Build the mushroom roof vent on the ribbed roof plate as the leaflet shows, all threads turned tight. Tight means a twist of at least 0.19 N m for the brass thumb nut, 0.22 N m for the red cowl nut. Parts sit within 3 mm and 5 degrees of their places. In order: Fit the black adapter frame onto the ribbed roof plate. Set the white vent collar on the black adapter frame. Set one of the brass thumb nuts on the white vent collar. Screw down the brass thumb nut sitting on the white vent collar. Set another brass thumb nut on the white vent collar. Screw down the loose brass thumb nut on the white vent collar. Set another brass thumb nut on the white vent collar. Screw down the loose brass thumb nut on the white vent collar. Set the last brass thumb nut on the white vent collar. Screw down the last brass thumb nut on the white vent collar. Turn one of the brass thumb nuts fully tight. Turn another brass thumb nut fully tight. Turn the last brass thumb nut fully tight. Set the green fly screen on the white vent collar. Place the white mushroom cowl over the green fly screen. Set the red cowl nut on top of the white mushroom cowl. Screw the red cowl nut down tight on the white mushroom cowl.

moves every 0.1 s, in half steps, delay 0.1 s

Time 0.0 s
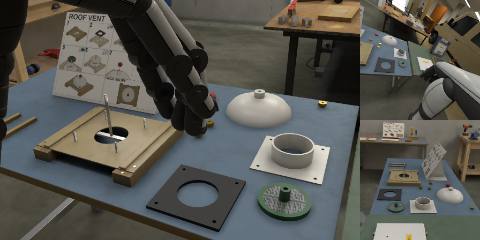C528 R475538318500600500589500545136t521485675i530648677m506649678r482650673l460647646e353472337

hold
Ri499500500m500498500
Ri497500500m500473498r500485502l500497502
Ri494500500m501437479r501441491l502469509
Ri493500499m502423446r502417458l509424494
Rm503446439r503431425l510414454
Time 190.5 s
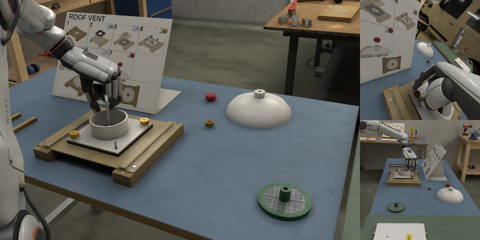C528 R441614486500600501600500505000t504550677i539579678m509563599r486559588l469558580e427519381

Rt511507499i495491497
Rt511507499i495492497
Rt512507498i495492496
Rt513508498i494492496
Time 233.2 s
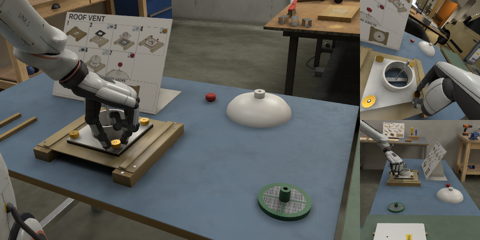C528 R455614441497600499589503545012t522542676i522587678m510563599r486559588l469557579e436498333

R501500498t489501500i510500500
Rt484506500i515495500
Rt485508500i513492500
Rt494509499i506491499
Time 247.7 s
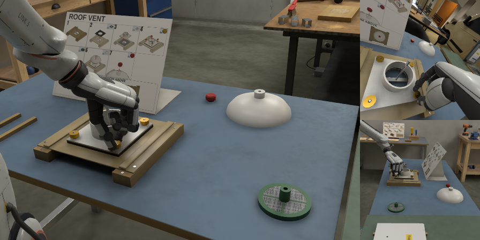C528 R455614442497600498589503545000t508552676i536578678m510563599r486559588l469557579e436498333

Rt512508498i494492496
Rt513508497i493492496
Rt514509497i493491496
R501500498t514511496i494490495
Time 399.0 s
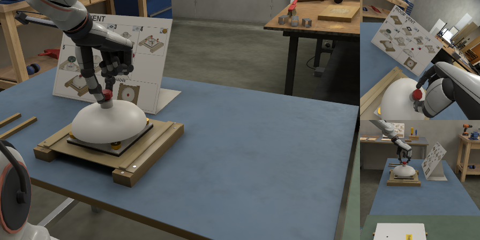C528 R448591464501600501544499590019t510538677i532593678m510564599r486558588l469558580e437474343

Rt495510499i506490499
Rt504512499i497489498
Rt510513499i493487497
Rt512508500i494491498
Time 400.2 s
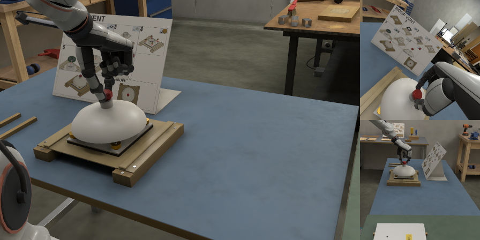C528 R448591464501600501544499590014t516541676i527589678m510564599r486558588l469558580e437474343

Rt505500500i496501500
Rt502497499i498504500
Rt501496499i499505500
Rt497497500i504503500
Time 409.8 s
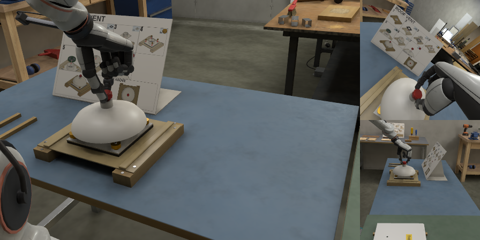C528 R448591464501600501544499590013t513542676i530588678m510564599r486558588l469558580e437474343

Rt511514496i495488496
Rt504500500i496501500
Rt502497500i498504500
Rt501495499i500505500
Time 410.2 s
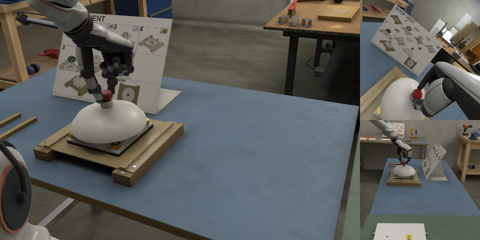C528 R448591464501600501544499590016t521540676i521591678m510564599r486558588l469558580e437474343

R501498498t497497500i504503500
Rt489500500i512500500
Rt482506500i517495500
Rt482510500i517491500
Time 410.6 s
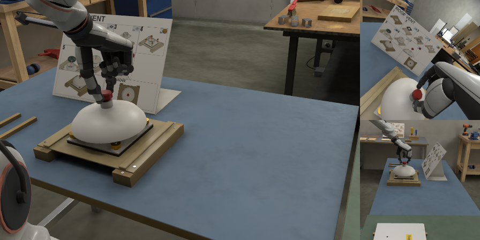C528 R448591464501600501544499590021t514537676i530594678m510564599r486558588l469558580e437474343

Rt490510500i509490500
Rt500511500i500489499
Rt509513499i494487497
Rt511513498i493488496
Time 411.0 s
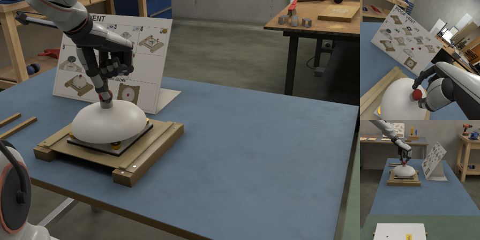C528 R448591464501600500544499590003t501549676i541581678m510564599r486558588l469558580e437474343

Rt511508499i494491497
Rt512507499i494492497
Rt513507499i493492497
Rt514508498i492493496
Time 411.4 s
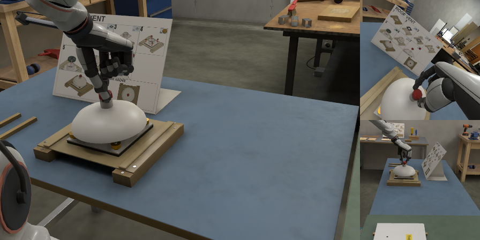C528 R448591464500600501544499590005t504547676i538583678m510564599r486558588l469558580e437474343

Rt515508497i491492496
Rt515510497i491491496
Rt514512496i492489496
Rt513513496i494488496
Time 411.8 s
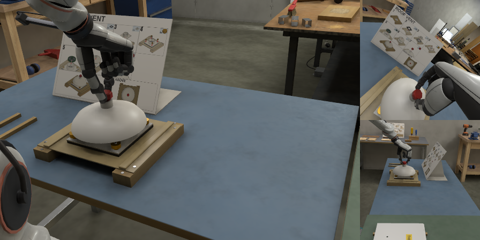C528 R448591464500600501544499590014t514541677i528589678m510564599r486558588l469558580e437474343

hold
Rt504499500i498502500
Rt501496500i499505500
Rt499496500i501505500
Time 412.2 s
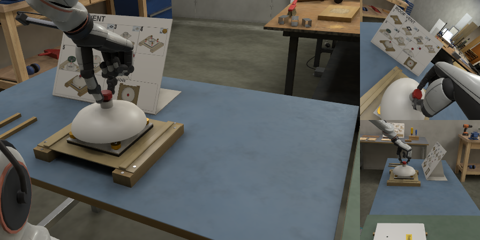C528 R448591464501600501544499590018t521539677i522591678m510564599r486558588l469558580e437474343

Rt492499499i508502499
Rt484504500i515497500
Rt481509500i518492500
Rt486510500i513490500
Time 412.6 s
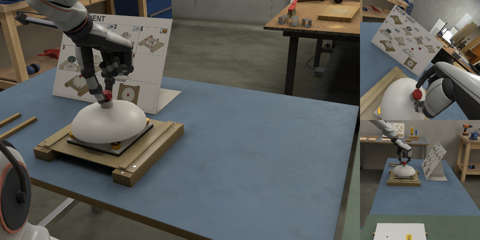C528 R448591464501600501544499590019t509538676i534593678m510564599r486558588l469558580e437474343

Rt497511499i504490499
Rt506512499i496488498
Rt510513499i492487497
Rt512509500i494490497
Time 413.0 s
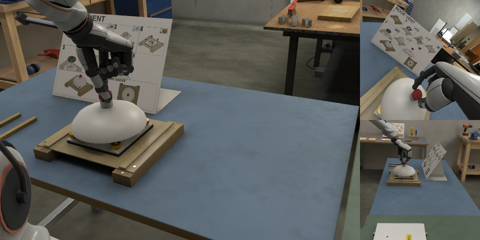C528 R448591464501600501544499590003t502549676i541582678m510564599r486558588l469558580e437474343

Rt512508499i494491496
Rt513508498i494492496
Rt514508498i492492496
Rt515508497i491491496
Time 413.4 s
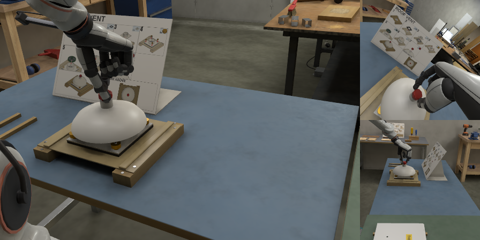C528 R448591464501600501544499590006t504546676i538585678m510564599r486558588l469558580e437474343

Rt516509497i491491496
Rt516511497i492489496
Rt514514497i493488496
Rt512515496
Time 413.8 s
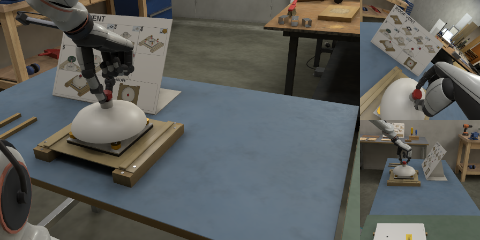C528 R448591464501600501544499590015t516540677i527590678m510564599r486558588l469558580e437474343

Rt504500499i496500499
Rt502497499i499503500
Rt500496500i500504500
Rt495498500i505503500
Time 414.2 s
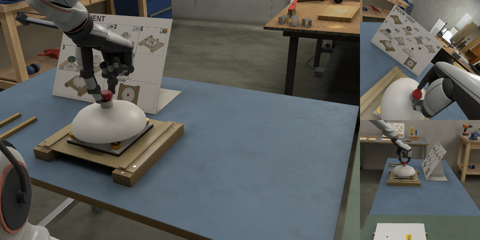C528 R448591464501600501544499590020t522537676i522593678m510564599r486558588l469558580e437474343

Rt487502500i513499500
Rt481507500i518493500
Rt483510500i516490500
Rt492510499i507490499
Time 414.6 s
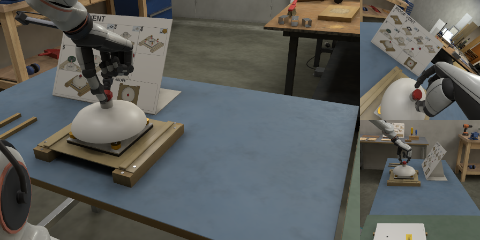C528 R448591464501600501544499590015t505541676i538590678m510564599r486558588l469558580e437474343

Rt502511499i498489498
Rt509513499i493487497
Rt512509500i493490497
Ri494492497
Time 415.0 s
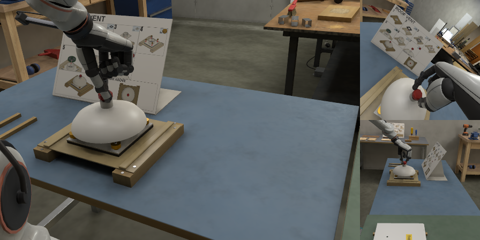C528 R448591464501600501544499590002t502549676i540581678m510564599r486558588l469558580e437474343

Rt512507499i494492497
Rt513508498i493492496
R501500498t514508497i492492496
Rt515509497i492491496
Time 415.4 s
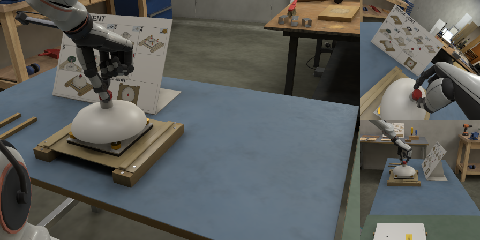C528 R448591464501600501544499590008t507545676i536585678m510564599r486558588l469558580e437474343

Rt515510497i492490496
Rt514512496i493489496
Rt512513496i494488496
Rt505500499i495501499
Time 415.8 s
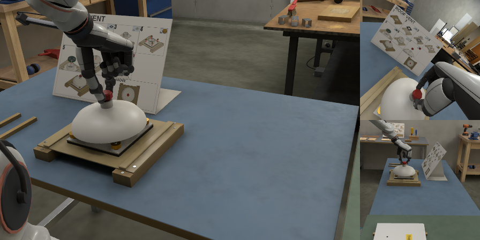C528 R448592464501600501544499590014t518541676i525589678m510564599r486558588l469558580e437474343

Rt503498500i498503500
Rt501496500i499505500
Rt498497500i502504500
Rt490499500i509501500
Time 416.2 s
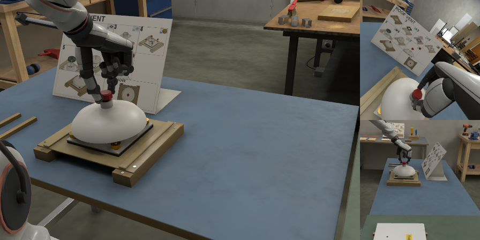C528 R448591464501600501544499590020t521537676i522593678m510564599r486558588l469558580e437474343

Rt483505500i517496500
Rt481509500i518491500
Rt488510499i511490499
Rt499511499i502490498
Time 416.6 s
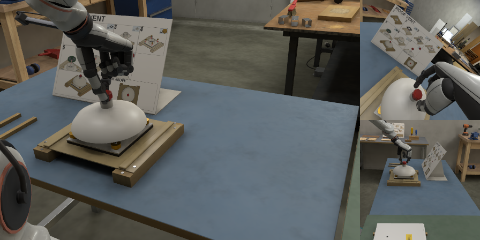C528 R448591464501600501544499590012t502543676i541588678m510564599r486558588l469558580e437474343

Rt508513499i495488497
Rt511513499i493487497
Rt511508500i494491498
Rt512507499i494492497
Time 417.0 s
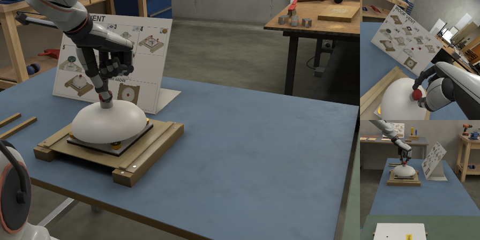C528 R448591464501600501544499590002t502549676i540581677m510564599r486558588l469558580e437474343

Rt513507499i493492497
Rt514508498i492492496
Rt515509497i492492496
Rt516510497i492491496
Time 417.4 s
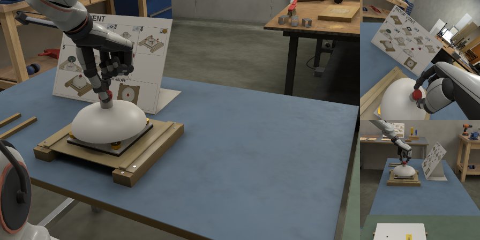C528 R448591464500600501544499590009t507545676i535586678m510564599r486558588l469558580e437474343

Rt515511496i492490496
Rt514513496i493488496
Rt512514496
Rt505499500i496502500
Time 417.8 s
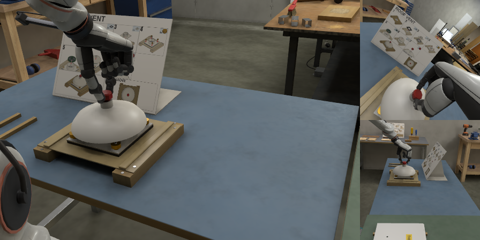C528 R448591464500600501544499590015t517540676i524590678m510564599r486558588l469558580e437474343

Rt503496500i498505500
Rt501496500i500505500
Rt494498500i507502500
Rt485503500i514498500
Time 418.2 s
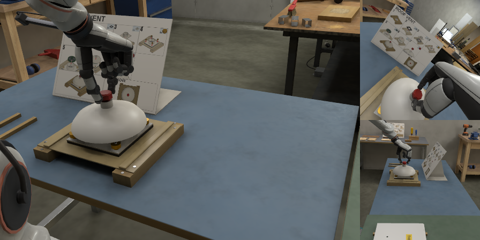C528 R448592464501600501544499590021t521537676i522594678m510564599r486558588l469558580e437474343

Rt481508500i518492500
Rt484510500i515491500
Rt495510499i506490499
Rt505512499i497489498
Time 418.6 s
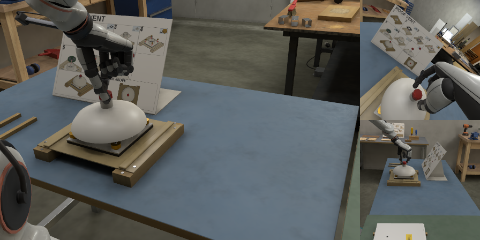C528 R448591464501600501544499590009t500544676i543586678m510564599r486558588l469558580e437474343

Rt510513498i492487496
Rt511508500i493490497
Rt511508499i494491497
Rt513507499i494492497
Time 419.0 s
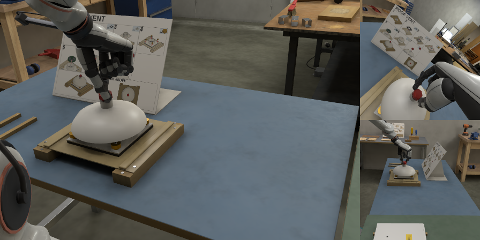C528 R448591464501600501544499590003t502549676i539582678m510564599r486558588l469558580e437474343

Rt514507498i493492496
Rt516508498i492492496
Rt516509497i491492496
Rt517510497i491491496
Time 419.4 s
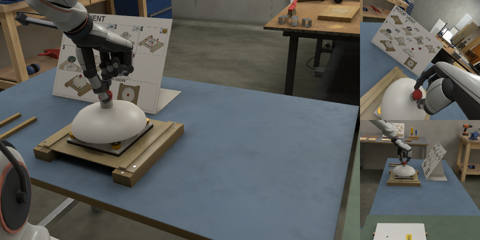C528 R448592464500600501544499590009t507545676i534586678m510564599r486558588l469558580e437474343

Rt517511497i493489496
Ri495488496
Rt510512497i497488497
Rt508506498i498495498
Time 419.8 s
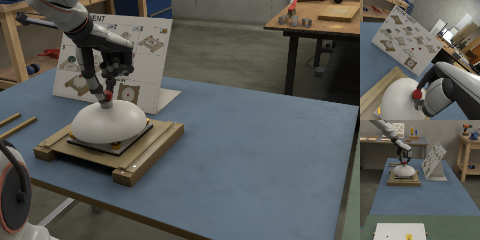C528 R448592464501600501544499590014t515541676i524589678m510564599r486558588l469558580e437474343

Rt507498500i499503500
Rt507495500i499506500
hold
hold
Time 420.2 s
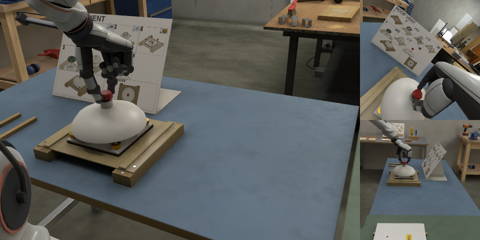C528 R448591464500600501544499590020t521537676i522594678m510564599r486558588l469558580e437474343

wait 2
Rm500500501
Rt500501501m499498505r500500503l500499502
Ri500501500m499498506l501498504
Rt500499501i500502500m499499505r500500503l501498504
R501498496502500501500r500500502l500500502
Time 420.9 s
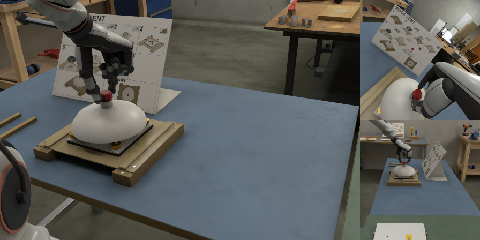C528 R448591464501600501544499590021t522536676i522596678m509562603r486558591l469557582e437474343

R499498496504500499500t499502500i499499500r500499502l500500501
Rt500506500i500495500
hold
Rt500505500i500495500
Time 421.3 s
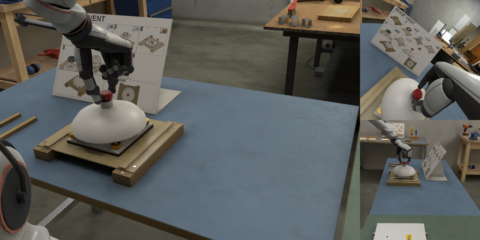C528 R448592464501600502544497590020t521538677i522596678m509562605r486557593l469556584e437474343

Rt500499500i500495500
Rt500499500i500498500
Rt501509498i501492498m500500499r500500499l501500499
Rt501520495i502483495m500500496r500500496l501500496
R501498496i502483495m500500495
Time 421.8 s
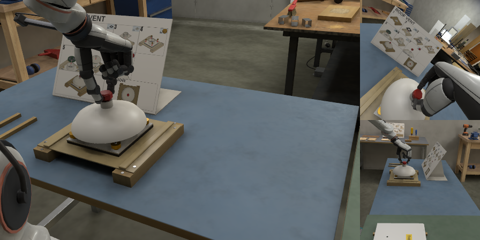C528 R448591464501600502544497590016t521540677i522592678m509562605r486557593l470556584e437474343

R501498496500512500500t501516496i502485496m500500495r500500496l501501496
R503498497500528500500m500500495r500500496l501501496
R502498499500536500500t502517495i502484495m500500496r500500496
R503498497501538498500t504518495i502483495m500500496r500501496l500501497
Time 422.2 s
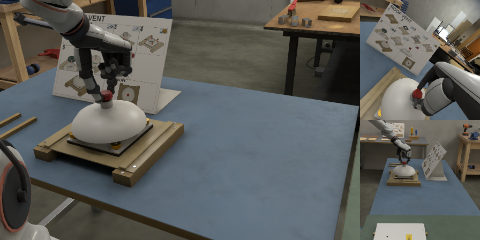C528 R447591464501600502555498583014t519541677i523591678m509562598r486557587l470557578e436475344

R503498497501538498500t506522494i502480494m500500496r500501496l500501497
R503498497500538500500t507524493i502478493m500500496r499501496l500501497
R501500496498538499500t508527492i503475492m500500496r499501497l500501497
R502498494498538499500t509529491i503474491m500501496r499501497
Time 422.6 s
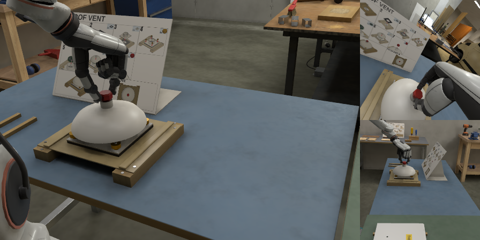C528 R447592464501600503574497568014t518541676i523591678m509562593r486558583l470558575e435475348

R502498494498528499500r500502498l500501498
Rm500502498
hold
Rt512528491r499502499
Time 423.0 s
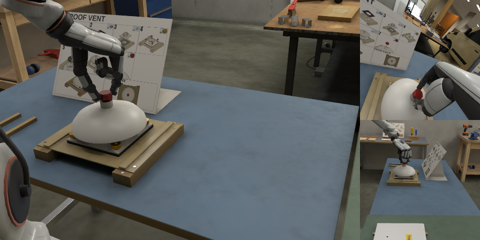C528 R447592464502600502585497553014t517542676i524591678m509564589r486559580l469559572e433477352

R501498496500500500500
hold
hold
hold
R501498498500500500500t513529491i502475491
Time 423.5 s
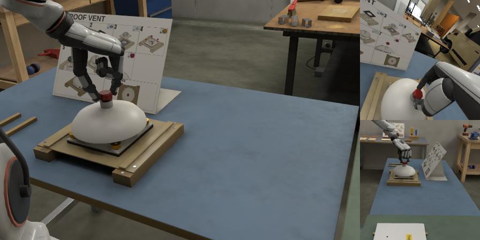C528 R447592464502600502584497554015t517542676i524591678m509564589r485561579l469559572e433477352

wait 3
Rt514529491
Rt508516496i501486496r501500500l499500500
Rt501502500i500499500
Rt500499500i500501500
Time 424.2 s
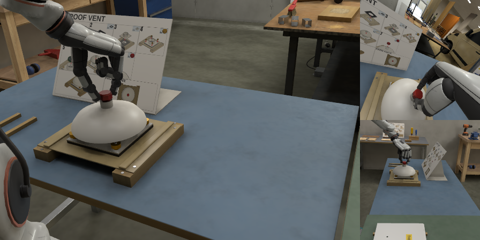C528 R447592464502600502584497555015t517542676i523591678m509564589r486561579l468559572e433477352

Rt500499500i500501500
Rt501498500i500502500
Rr499500500l501500500
hold
hold
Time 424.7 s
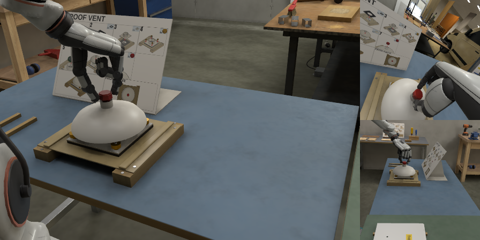C528 R447592464502600502584497554020t517538677i523594678m509564589r486561579l468559572e433477352

R501496496t501495500i500504500m500499503r500499502l501499502
R504494495500502500500t502490500i499510500m500499508r500496505l501497504
R504492495500504500500t503490500m500499508r500497508l501497508
R503490497t503494500i499506500m500500509l501499505
R501488498m500499508l501500503
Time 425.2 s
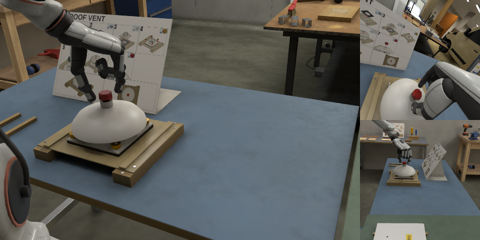C528 R448591464502600502585497552033t519529677i522604678m509563597r486557586l469556578e433477352

R501488498i499501500m500499507r500500503l501500502
R501490498t501500500r500500503l501500502
Rr500500503l500500502
Rr500500503l500500502
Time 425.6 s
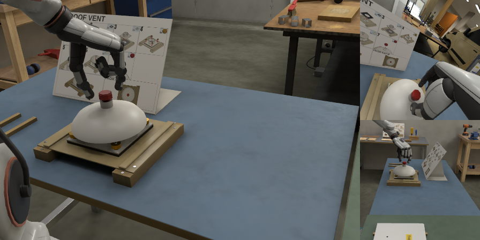C528 R448589464502600502585497552035t521528677i521605678m509562605r486557590l470556581e433476351

Rr500500503l500500502
Rl501500502
hold
R503494497t500498500i500501500r500500501l501499501
R503468497t500493500i500507500
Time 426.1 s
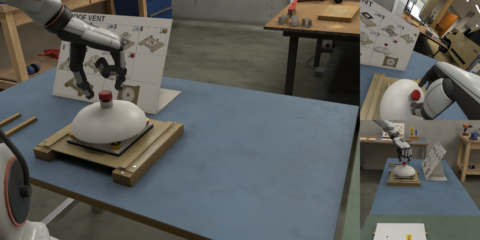C528 R448589464502600502585497552034t521528677i521605678m509562605r486557593l470556584e433476351

R501438496t500491500i500509500
R499412487
R497404474
R494412455
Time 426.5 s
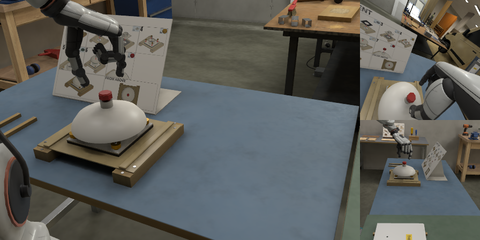C528 R448578463502600502585497552047t521520677i521613678m509562605r486557594l470555584e434475345

R493432438t500499500
R495456438
R497474453
R499490473
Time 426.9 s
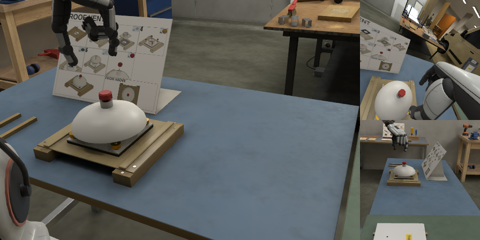C528 R446562452502600503585497553048t521518677i521614678m509562605r486557594l470555584e436472330

R501498490
R501500498
hold
hold
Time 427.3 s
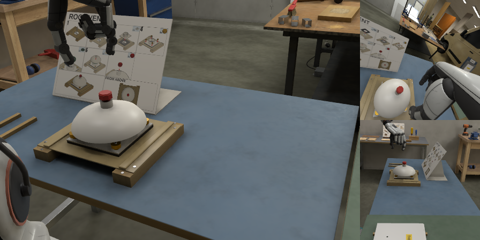C528 R446561449502600502585497553049t521518677i521614678m509562605r486557594l470555584e437472327

hold
hold
R502500499
hold
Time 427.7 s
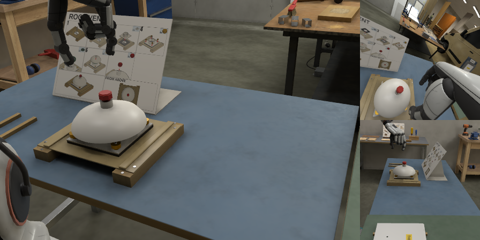C528 R446561449502600502585497552049t521518677i521614678m509562605r486557594l470555584e437472327

hold
hold
hold
hold
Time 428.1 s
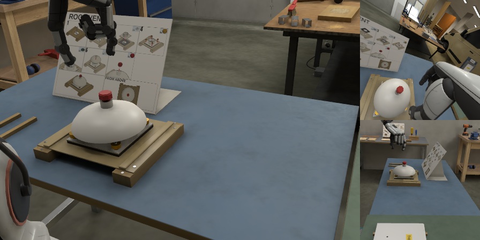C528 R446561449502600502585497552049t521518677i521614678m509562605r486557594l470555584e437472328

done
